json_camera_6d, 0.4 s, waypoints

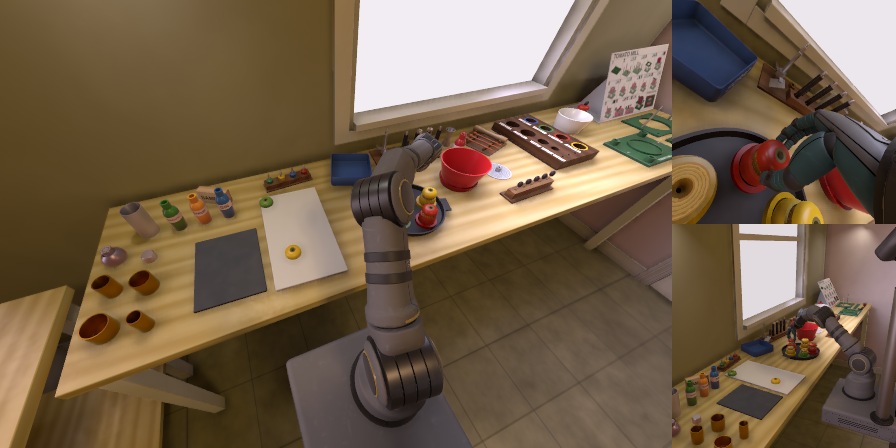R 239 -149 849, 0 66 75, 20 -74 64, 39, tips 13 11 104, 20 63 105, 6 62 105. Base. Camera 614, 0 -65 -76
{"arm": {"position": [0.239, -0.149, 0.849], "rotation": [-0.979, -0.155, 0.131, 0.203, -0.738, 0.643], "gripper": 0.039, "thumb": [0.013, 0.011, 0.104], "index": [0.020, 0.063, 0.105], "middle": [0.006, 0.062, 0.105]}, "base": [0.000, 0.000, 0.000]}

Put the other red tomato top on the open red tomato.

{"arm": {"position": [0.238, -0.146, 0.852], "rotation": [-0.979, -0.155, 0.131, 0.203, -0.738, 0.644], "gripper": 0.036, "thumb": [0.013, 0.012, 0.105], "index": [0.020, 0.063, 0.105], "middle": [0.006, 0.062, 0.105]}, "base": [0.000, 0.000, 0.000]}
